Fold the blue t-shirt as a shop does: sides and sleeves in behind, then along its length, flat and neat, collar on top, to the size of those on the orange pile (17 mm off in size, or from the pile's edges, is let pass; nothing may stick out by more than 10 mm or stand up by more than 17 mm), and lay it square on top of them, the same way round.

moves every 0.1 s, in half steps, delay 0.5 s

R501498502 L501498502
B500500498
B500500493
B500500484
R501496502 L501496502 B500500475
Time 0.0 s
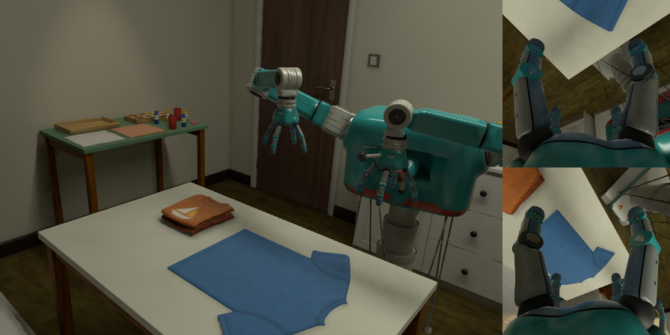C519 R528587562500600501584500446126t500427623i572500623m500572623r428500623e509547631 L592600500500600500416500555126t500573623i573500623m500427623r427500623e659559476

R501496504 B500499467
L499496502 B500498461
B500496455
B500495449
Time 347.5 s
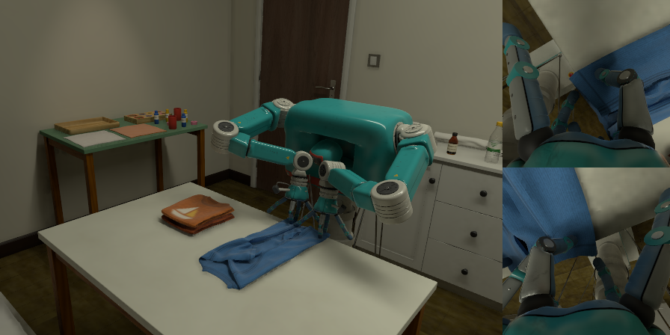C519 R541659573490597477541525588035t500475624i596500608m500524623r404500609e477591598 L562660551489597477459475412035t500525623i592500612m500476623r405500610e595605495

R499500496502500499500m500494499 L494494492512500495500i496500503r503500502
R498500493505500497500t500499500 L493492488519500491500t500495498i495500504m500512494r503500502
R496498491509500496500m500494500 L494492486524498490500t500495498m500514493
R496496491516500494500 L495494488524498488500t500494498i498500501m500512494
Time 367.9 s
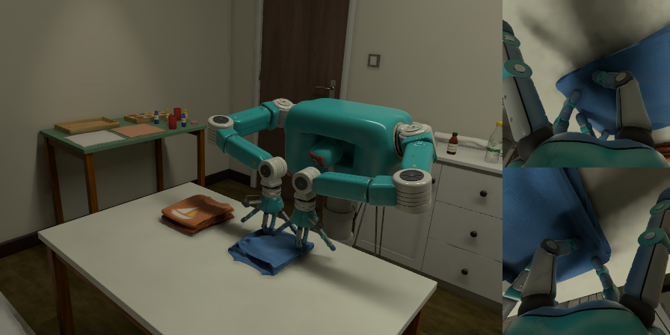C519 R519655547499600500542500591025t500480623i596500609m500519623r404500609e473587602 L542656525500600500458500409027t500520623i596500608m500480623r404500608e603594488

hold
R499506502m500504502
Lm500499501
hold
Rm500504502
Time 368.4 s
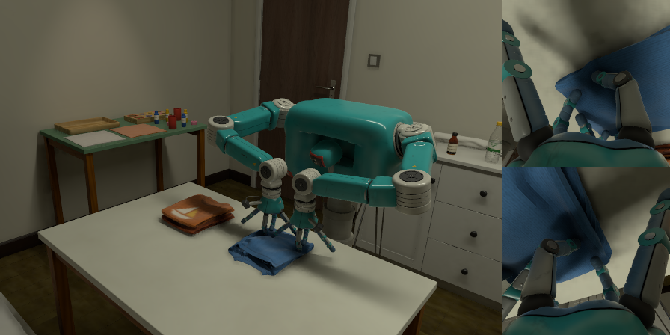C519 R519656547499600500542501591024t500480623i596500609m500518622r404500609e473587602 L542657525500600500458500409025t500519623i596500608m500481623r404500608e603594488

Rm500505502
hold
Lm500499502
hold
R501508502m500505503
Lt500500499m500498501
R499506502m500506503
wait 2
Lt500501501
R499496502m500507502 L501494498
R499484502501498498500t500499500 L501482498m500497502
R499476502m500506502 L500474500
R500470500 L502470501
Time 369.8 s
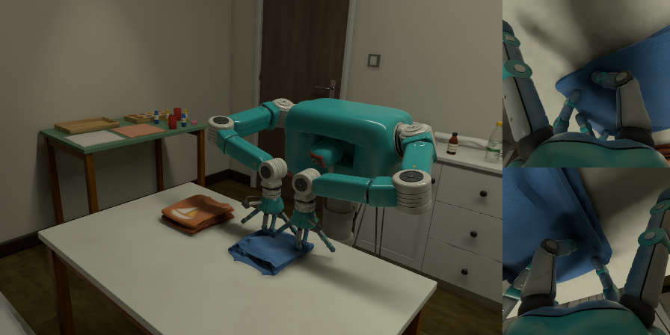C519 R519656547499600500542501591025t500481623i596500609m500519623r404500609e473587602 L542657525500600500458500409025t500520622i596500608m500481623r404500608e603594488

R500470500m500498499 L502472499m500501499
R498474499m500495498 L501474498t500499500
R496476499500504500500 L499474496500498500500
R492476500500506500500t500501500 L500474494500494500500m500501499
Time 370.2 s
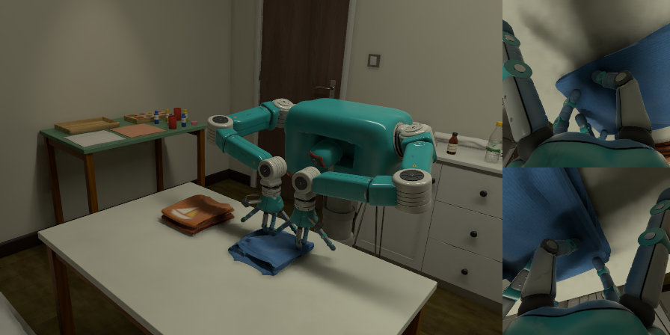C519 R519654547500600500542500591029t500480623i596500609m500523624r404500609e472587602 L541655525500600500458500409028t500520623i596500608m500479624r404500608e603593488

R487478501500508500500 L499478489500492500500
R484480500500508500500 L498480485500492500500
R480480498500508500500 L499480481500492500500
R479482500500508500500 L499480481500492500500
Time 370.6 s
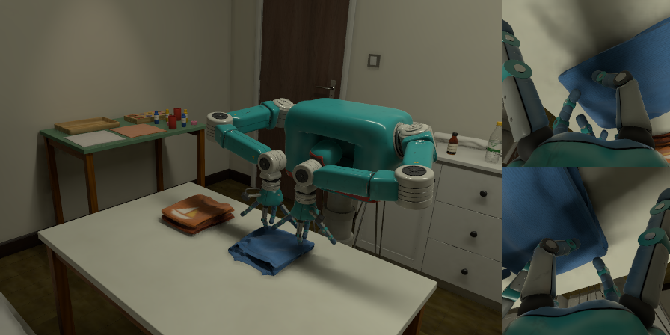C519 R518649547500600500542500591029t500480623i596500609m500522624r404500609e472584602 L542649524500600500458500409027t500520623i596500608m500480624r404500608e604590487

R487490501 L499488489
R496496501
L502498501
hold
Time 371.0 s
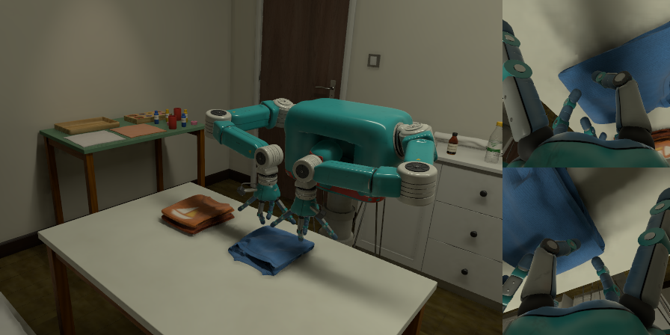C519 R515644546500600500547500588026t500481623i596500609m500520623r404500609e470581604 L541645521500600500464500407026t500519623i596500608m500481623r404500608e605588486

hold
hold
R490498483t500491500m500508500 L485498486t500508500m500492500
R479498465502502501500t500487500m500512500 L471498471502498499500
R474498460502502499500t500488500 L465498468
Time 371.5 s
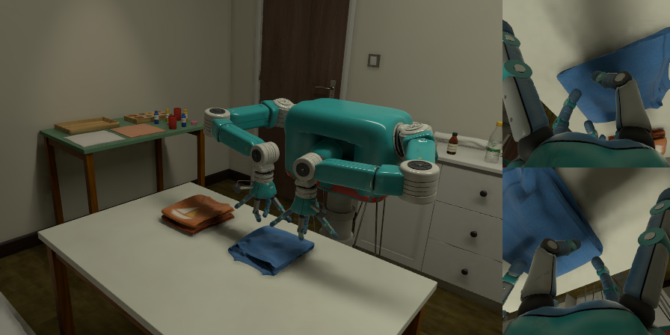C519 R512643546501600500549500587026t500481623i596500609m500520623r404500609e469580605 L541643519500600500466500406026t500519623i596500608m500481623r404500608e605586486

R475498462502502499500 L469500471502498501500
R477498464 L471500471502496501500
R481498466500502500500 L471498471
R480498467502502501500m500501500 L470498473502498501500
R479498469502502501500 L474500474502498499500
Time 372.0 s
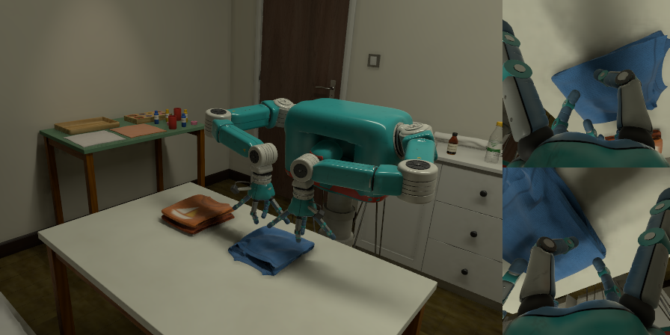C519 R510643542501600501550499587038t500474623i596500609m500525623r404500609e471581603 L538643516501600501467501406035t500525623i596500608m500476623r404500608e604586486

R481498472 L478502475502498499500
R482498474500502500500 L478502475502498501500
R484500475502502501500 L479502480502498501500
R486502475 L481502480
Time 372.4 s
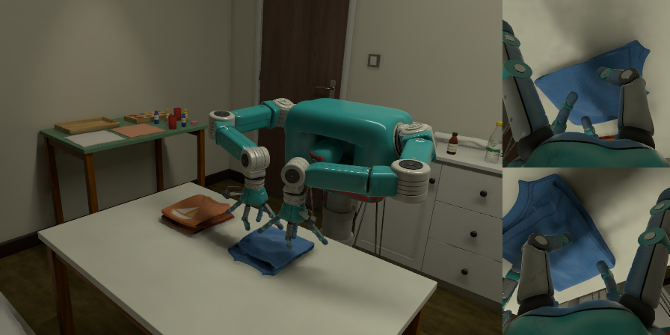C519 R505643534502600503551497586051t500467623i596500609m500532623r404500609e474582599 L530643509501600503469503405041t500527623i596500608m500473623r404500608e600587488

R487504478 L481504480502498501500
R486506482500502500500 L483508481
R486510482 L484510481502498499500
R488512482 L486512482
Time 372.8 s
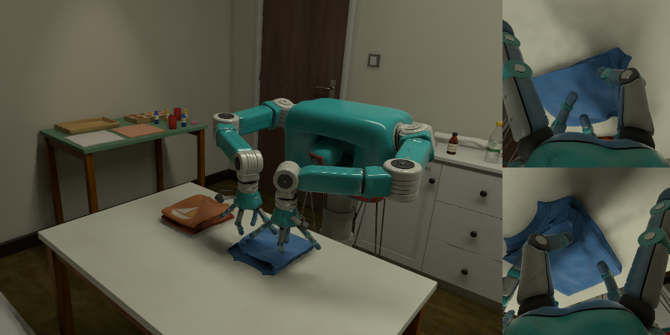C519 R501643528502600504552495585052t500467623i596500609m500533623r404500609e478583595 L525644504502600505470505405041t500527623i596500608m500473623r404500608e596587490

R490514485500502500500 L486514484
R491514489 L487514486502498501500
R495508495500500500500 L493508494
hold
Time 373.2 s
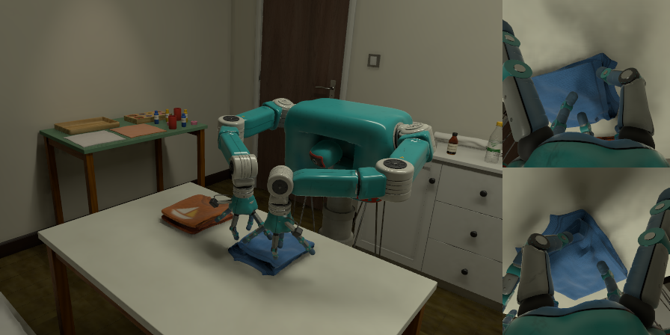C519 R497645523503600505553494584052t500467623i596500609m500533623r404500609e483584591 L520646499502600507471507404041t500527623i596500608m500473623r404500608e592588493

R502496501
hold
R502498501m500499500 L502498501
R502504501502500501500t500505499m500492498 L502502501
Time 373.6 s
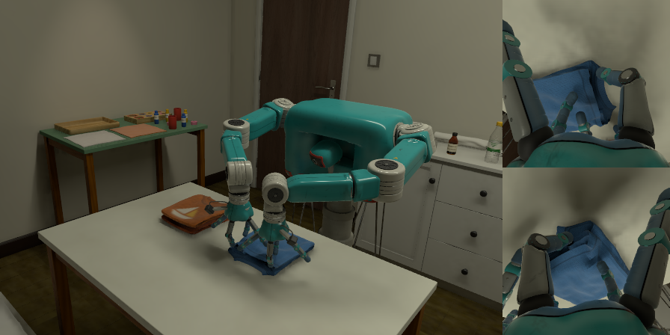C519 R495649519504600506554493584052t500467623i596500609m500533623r404500609e488586588 L517650495503600508473509404041t500527623i596500608m500473623r404500608e588590496

R501508502t500502500m500498500 L502506501
R501510502t500507498i499500500m500490497r501500501 L500508500
R499510502501500498500t500500501i501500499m500502501r500500499 L500508500
R500510500 L500508500
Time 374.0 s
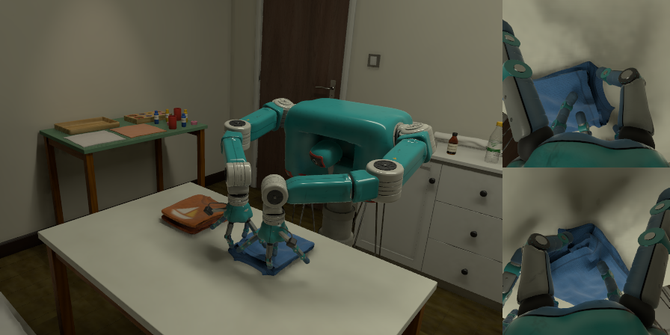C519 R494649519504600506554493584052t500467623i596500609m500533623r404500609e488587588 L517650494502600509473509404041t500527623i596500608m500473623r404500608e587590496

R500508500t500497501i503500497 L502508501
R500508500502500501500r497500497 L502506501
R501506498m500501500r497500497 L500506500
R499506496i503500497 L501508498
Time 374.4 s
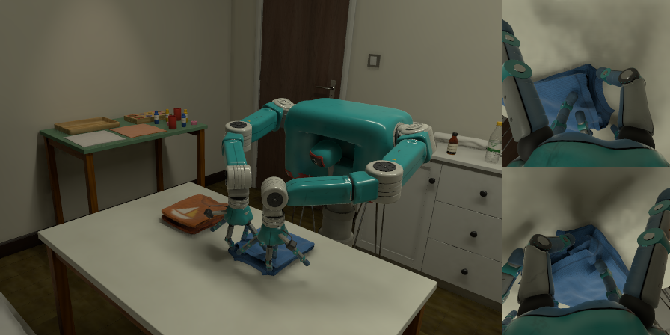C519 R495652519504600507554492584041t500472622i594500610m500526622r404500609e489588588 L516652494502600509473509404041t500527623i596500608m500473623r404500608e587591496

R497506497r497500497 L500508500502500501500
R495504495 L500508500
R495502495 L502506501
R499500498 L502504501
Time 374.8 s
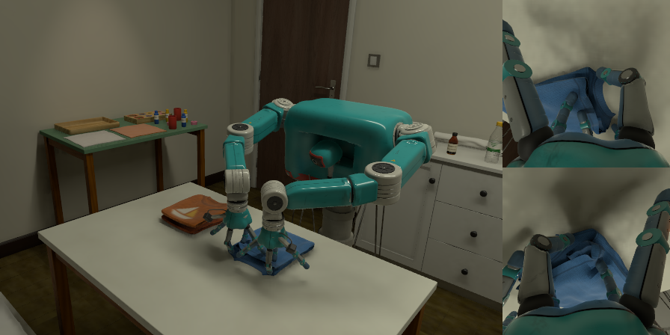C519 R494654518505600508554491584047t500470623i594500610m500530623r406500611e491590587 L516654494503600509473509404041t500527623i596500608m500473623r404500608e587592497

hold
hold
Rm500499500
hold
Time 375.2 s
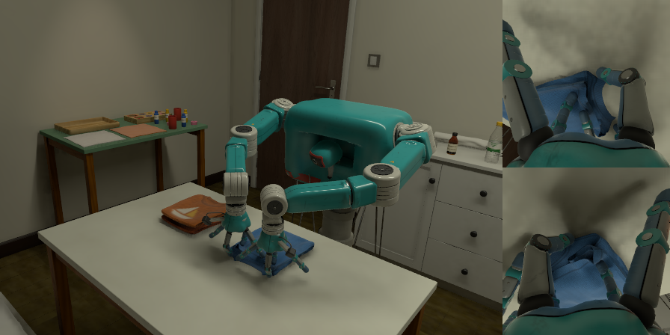C519 R493656517505600508554490584048t500470623i594500610m500531623r406500611e494591585 L516657494502599510473510404041t500527623i596500608m500473623r404500608e587593497

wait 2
Rm500498499
R500500500 L502500501m500499501
R500502500 L502502501
R502504501 L502502501
R501504502m500499500 L501502502
L501504502
R502502501m500499501
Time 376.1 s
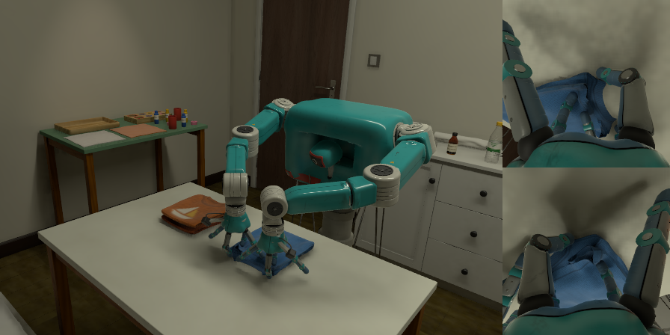C519 R493656517505600508554491584048t500470623i594500610m500531623r406500611e495591585 L516657494502599510473510404042t500527623i596500608m500472623r404500608e587594497

hold
Rm500500501
Lt500501500m500499500
hold
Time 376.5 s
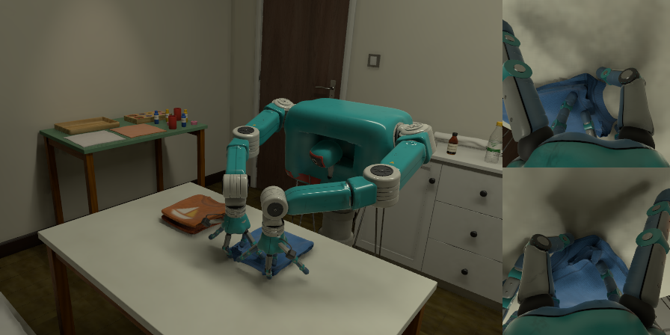C519 R493657517505600508554490584047t500470623i595500610m500530622r406500611e496592584 L516658494502599510473510404042t500527623i596500608m500472623r404500608e587594497

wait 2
Rt500504500i502500498m500497501r497500498 Lt500497500m500503500
R501502502500500500500t500512500m500489500 L501502502501500498500t500489500m500511500
R503502503501500498500t500512500 L501502504503502497500t500488500
R503504505501500498500t500512500i502500498m500488500 L501502504505502497500t500490500m500511500
R503504505502500499500t500503499m500495499 L501502504504500499500t500494497i499500501m500510496r501500501
R503502505502500499500t500510495i500500499m500484493r503500503 L503502505502498499500t500486493i497500503m500522489r503500503
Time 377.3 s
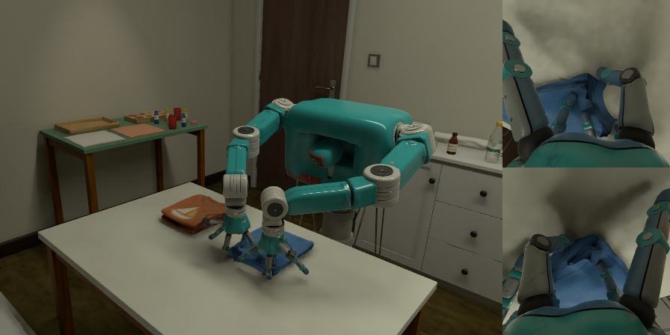C519 R493657517505600508554490584046t500470623i595500610m500529623r406500611e496592584 L516658494502600510473510404042t500528623i596500608m500473623r404500608e587594497

R503502505502500499500t500517490i498500502m500474485r505500504 L503502505502498499500t500480487i495500505m500530480r505500505
R503502505502500499500t500520488i496500503m500471482r505500504 L503500505502500499500i494500505m500525484r506500505
R505498505502500499500t500514492i495500504m500480488r505500504 L503498505t500488492i494500505m500518488r506500505
R506498508502500499500i495500504m500484490r505500504 L502498507502500501500t500489493i495500504m500516490r505500504
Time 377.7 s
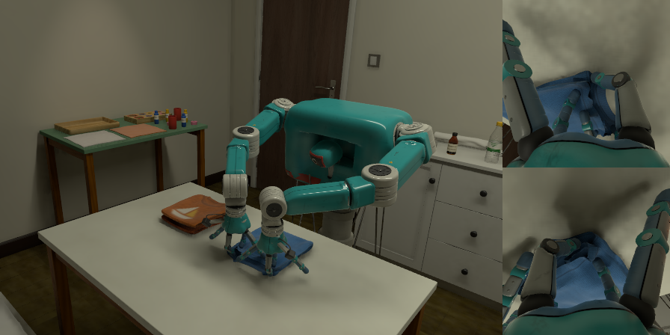C519 R494657518506599509554489584027t500482623i594500610m500522623r404500609e496592584 L516658495504599512472513405023t500517623i596500608m500480623r404500608e586594498

R504500507i495500504r505500504 L502500507t500490494i495500504m500515491r505500504
R505500505t500512493m500484490r506500504 Lt500490495i496500503m500513492
Rt500510495m500488493r506500504 L501500502t500492496i497500502m500510495r503500502
R501500502t500507497m500492497r506500504 Lt500495498m500506498
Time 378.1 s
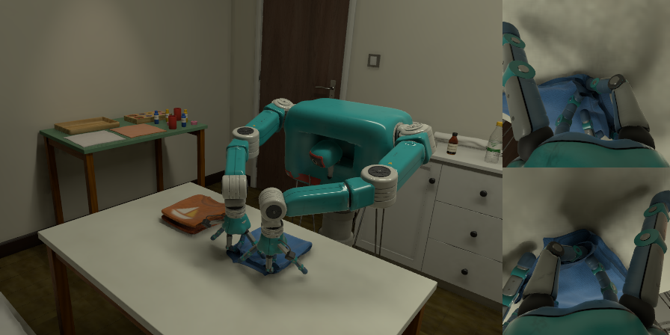C519 R494658519508599511554486583000t500493618i591500613m500506616r408500612e496592584 L517658496505599514473515405001t500507618i592500612m500494617r408500612e586595498

Rt500504499m500496499r506500503 L501502502t500497499m500503499
R501502502t500502500m500499501r505500503 Lt500499500i499500501m500500501r501500501
Rt500501500m500501501 Lt500500501m500498502
Rt500500501i502500499m500502502r503500502 Lt500501501i502500499m500497502r499500499
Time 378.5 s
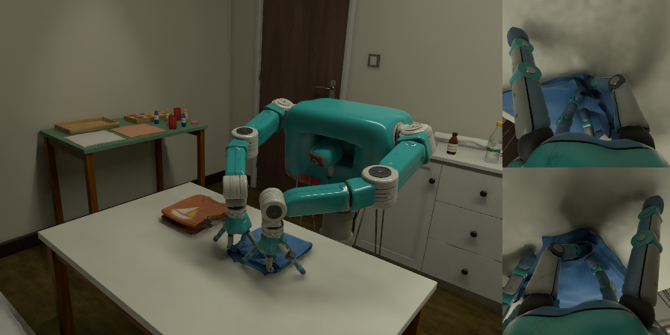C519 R495658520508599512554485583000t500492619i586500617m500505617r412500615e495592585 L517659497505599515473516405001t500508619i587500616m500494618r413500616e586595498

Rt500499501i503500498m500503502r501500500 Lt500502502i504500497m500496503r496500497
Ri505500497m500504503r498500499 Li506500496m500496503r494500495
R499502502499500502500t500498501m500504503r497500498 L502502501498500499500t500503502m500495503r495500497
R500500500492500506500t500495501m500508503r495500497 L502500501489500503500t500506502i505500496m500493503
R500498500484498512500t500489502i503500497m500514504r492500494 L501498498478500506500t500512502m500487503r492500494
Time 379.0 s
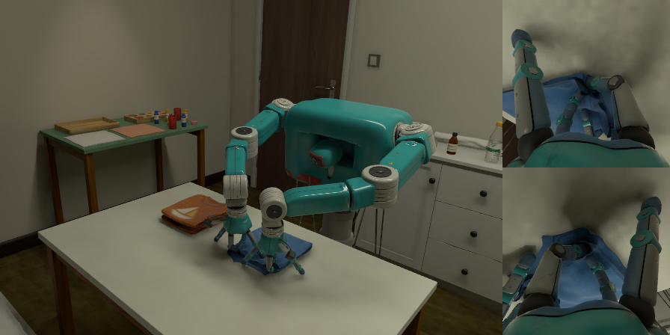C519 R495658520508599512554485583001t500492621i585500618m500506619r417500618e495592585 L517658497505599515473516405002t500508620i585500618m500493619r415500618e586595498

R500496500479498515500t500485501i508500493m500517503r491500493 L501494498473500507500t500515502i506500495m500484503r494500496
R502494499480500513500t500487501i508500493m500517503 L501492498475500508500t500513501i506500495m500484503r495500496
R502492499485500508500t500493500i509500493m500516503r495500496 L501492498484500506500t500507500i506500495m500486502r495500496
R501492498493500504500m500514503 L499494496491500502500i503500497m500488502
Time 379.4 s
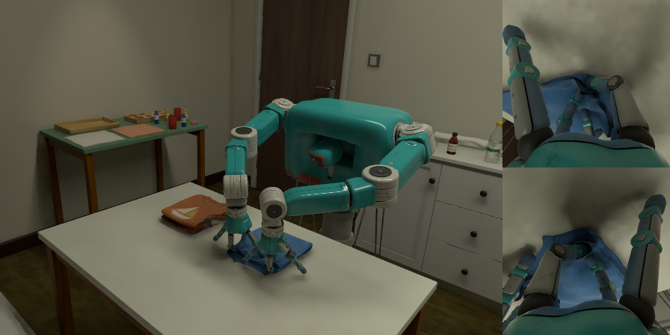C519 R495658520507599511554487583002t500491622i588500616m500507620r414500617e494592585 L517658497504599514473514405003t500509621i590500614m500492620r413500616e586595498

R497494497m500512503 L499494496m500490502
R497496495i502500498m500510502 L499494498
R499496496m500507502 L499496496502500501500
R499498496502500499500 L499498496
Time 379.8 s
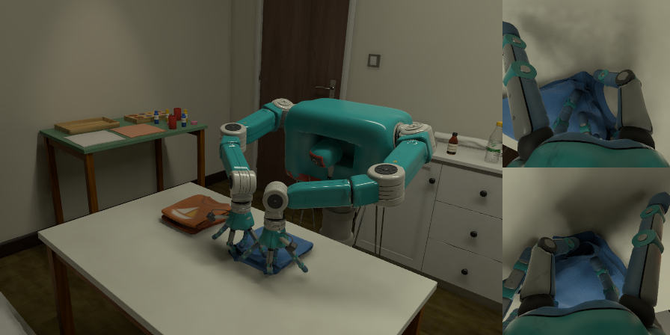C519 R495657519497600497554504584028t500477623i591500613m500518621r406500610e485591591 L517657495499600496473495404030t500524623i594500610m500480622r407500612e589593495

R497498495503500497500 L499498496504500499500m500498501
R497498495502500499500m500502501 L499498496m500500501
Rm500500501 L501500496502500499500m500501501
R500500500500500500500m500498500 L501498498m500503500
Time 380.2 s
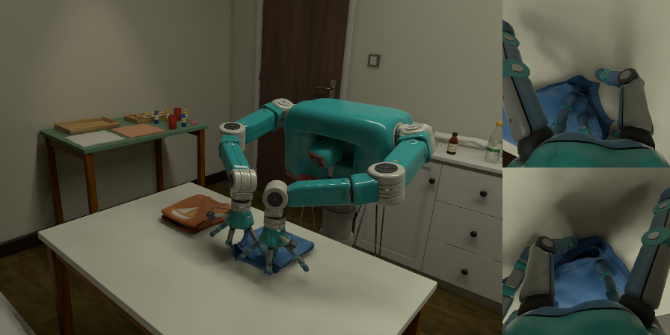C519 R494656518496600495554506584039t500476623i596500608m500528623r404500609e484590592 L516656494499600494473493404040t500525623i596500609m500472623r405500610e589592495

R500500500m500497500 L500498500m500504500
Rm500496500 Lm500504499
Rm500496500 Lm500504499
Rm500496500 Lm500504499
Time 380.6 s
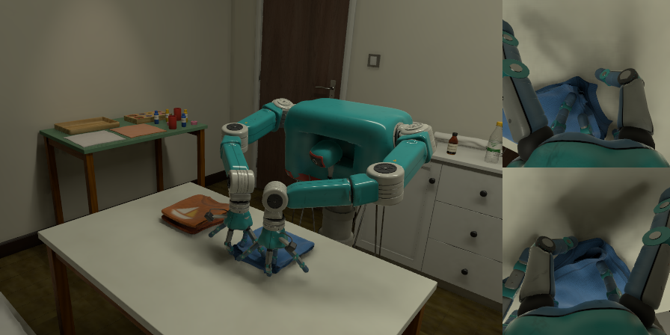C519 R493656517498600497554504584042t500476623i596500608m500531624r404500609e486590590 L516656493499600496473496404042t500525623i596500608m500470624r405500610e589592496

Rm500496500
Lm500503499
hold
Rm500498499 Lm500502500
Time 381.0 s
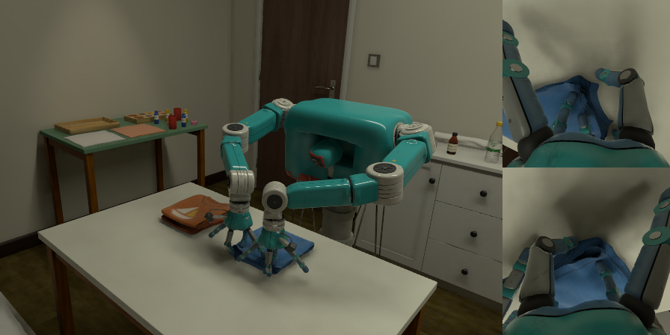C519 R493656517498600497554503584039t500476623i596500608m500528624r404500609e487590590 L516656493500600497473497404039t500525623i596500608m500473624r405500610e588592496

hold
R501498502 L503498503
R505498505 L507498506 B502500501
R509498511 L510498509 B506500501
R515500514m500501500 L513498514m500499500 B509500501
R516500517 L514498516 B511500501
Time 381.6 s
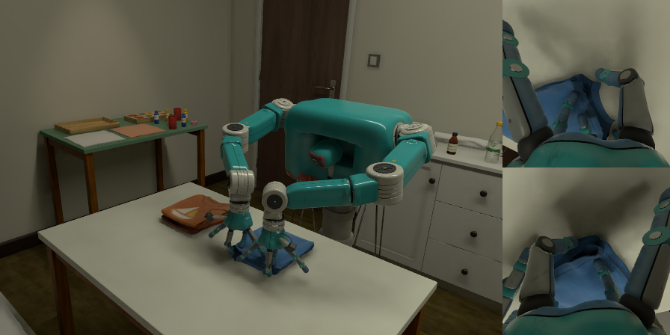C519 R493656517498600497554503584035t500476623i596500608m500524624r404500609e487591590 L516657493500600497473497404036t500525623i596500608m500476623r405500610e588592496

R517498519m500502501 L517498519m500499500 B512500501
R517498519 L518498517m500499500 B512500501
R516498517m500502501 L516498517m500499500 B511500501
R513498512m500503501 L511498513m500498500 B508500501
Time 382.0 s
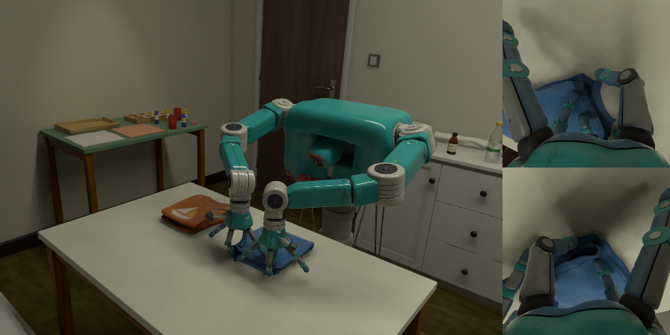C519 R494656517498600497554504584034t500476623i596500608m500523623r404500609e485590590 L516656493500600497473497404035t500525623i596500608m500477623r405500610e588592494

R508498508501500498500 L506498508 B505500501
hold
Lm500499501
Rm500503501 Lm500499501
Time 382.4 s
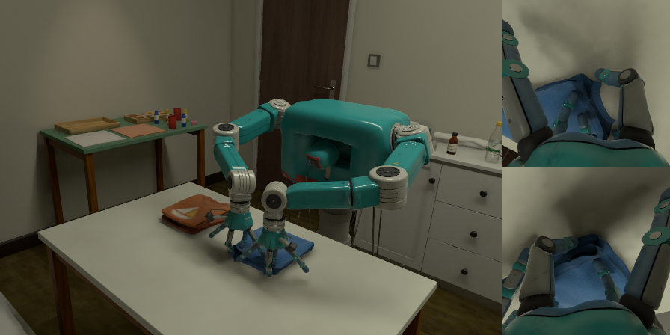C519 R493656517498600497554504584034t500476623i596500608m500523622r404500609e478590589 L516657493500600496473496404035t500525623i596500608m500477623r405500610e588592488

hold
hold
R502494501503500497500m500501501 L501492502504500499500t500497500m500501500
R502490501506498493500t500504499i499500501m500494499 L501486502509502498500t500495499i499500501m500508498
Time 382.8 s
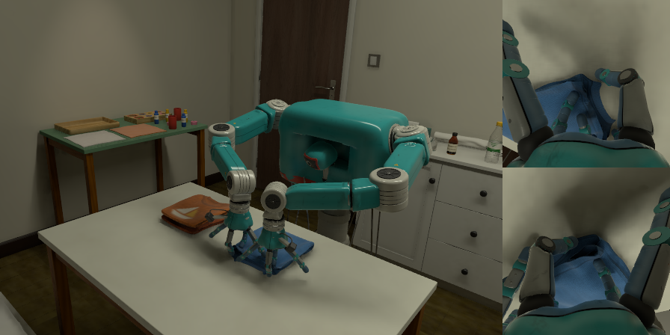C519 R493656517498600497554503584035t500476623i596500608m500524623r404500609e475590588 L516657493500600497473497404036t500525623i596500608m500475623r405500610e588592486

R502490501507498491500t500500501i500500501m500499500 L501486502511502499500t500498500i501500500m500502500
R502494501507498491500t500505498i498500502m500492497r501500501 L503490505511502499500t500495498i499500501m500510497
R499496502506498493500t500499500i499500500m500501500r500500499 L505496505509502498500t500501501i500500499m500498501
R499498504506500493500 L504498507509502496500
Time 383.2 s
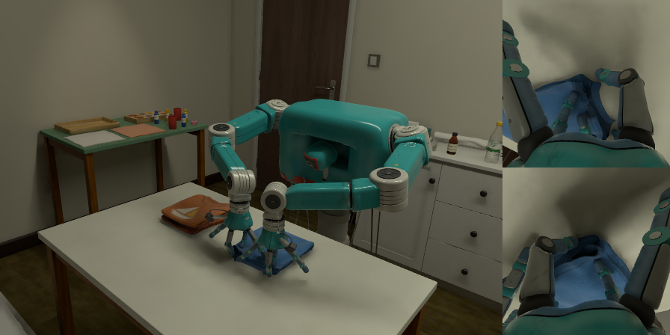C519 R493656516498600497554503584035t500476623i596500608m500524623r404500609e475591588 L516657493500600497473497404037t500525623i596500608m500475623r405500610e588592486

R501500502507502491500t500498501i502500498r499500499 L502500509509504496500i503500498
R501502502507500491500r497500497 L502502509509502498500
R501502502505500495500i503500497r497500497 L503502505507500498500i503500497m500499500
R501502502505500497500i503500497 L503504503505500497500i501500499
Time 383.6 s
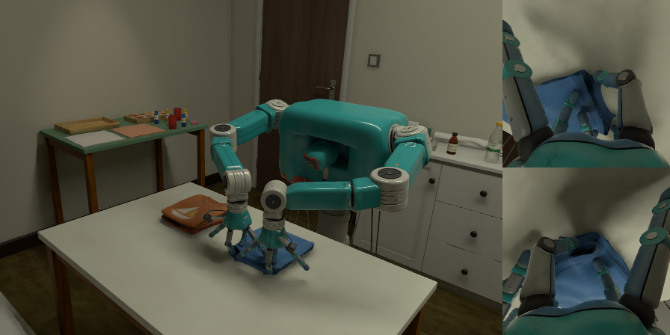C519 R494655517505600502553496585030t500477623i596500609m500521623r404500609e477591586 L517655494501600504471504404028t500521622i597500608m500480622r405500610e588592486

R500504500505500497500i503500497r497500497 L502508501504500499500
R500504500 L500508500504500499500
R502502501502500501500 L500504500
hold
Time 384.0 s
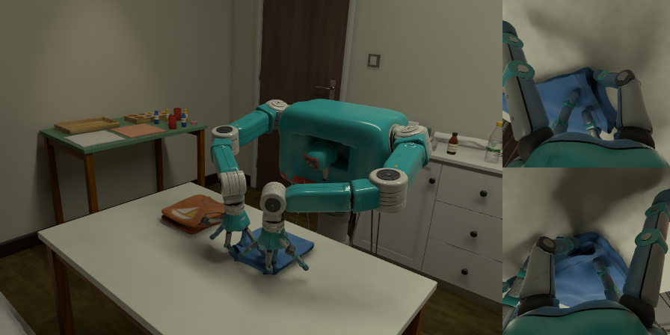C519 R494655517511599507552488585032t500477623i594500611m500522623r406500610e479592585 L517655495503599511470512405031t500522623i595500609m500478623r405500610e588593486

R502498501500500500500m500502501
hold
R499498502
hold
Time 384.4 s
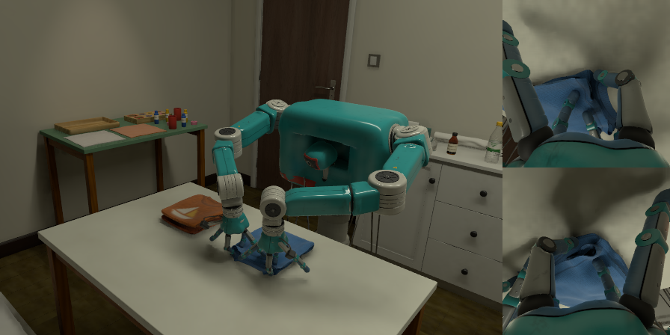C519 R494657517513599511552484584032t500477623i594500611m500522623r406500610e481593584 L517657495505599515470516406032t500523623i597500608m500478623r405500610e587595487

hold
Rm500502501 L499498502m500499500
hold
hold
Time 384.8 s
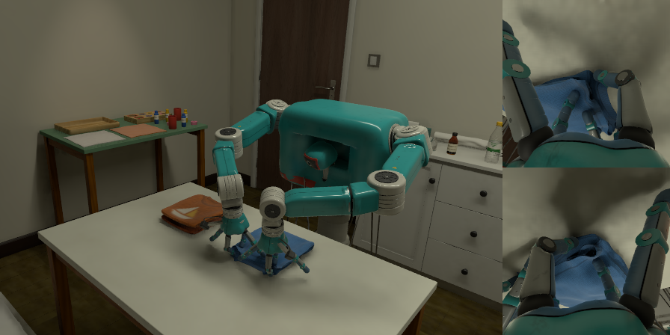C519 R494657517513598511552483584032t500477623i594500611m500523623r406500610e482593583 L517657496505599515470516406031t500522623i596500608m500478623r405500610e587595487

hold
R502500501
L501502502
R501502502 L501504502t500501499
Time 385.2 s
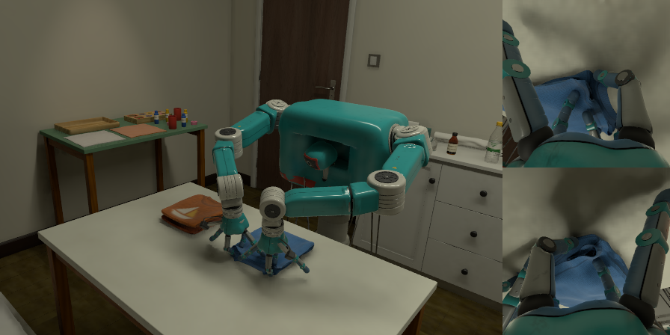C519 R494657517513598511552483584032t500477623i594500610m500523623r406500610e481593583 L517657496505599515470516406032t500522623i596500608m500477623r405500610e587595487

R501504502 L501506502
Lt500501500
R501504502
Rm500503501 L501504502
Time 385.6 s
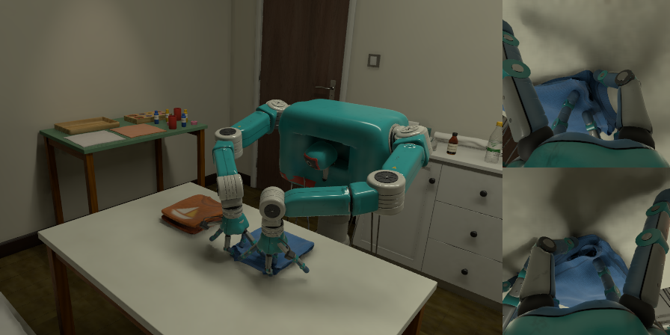C519 R494657517513598511552483584033t500477623i594500610m500523623r406500610e482593583 L517657496505599515470516406032t500522623i596500608m500477623r405500610e587595487

Lm500500501
Lt500502502
R501504502t500499501 L501506502
hold
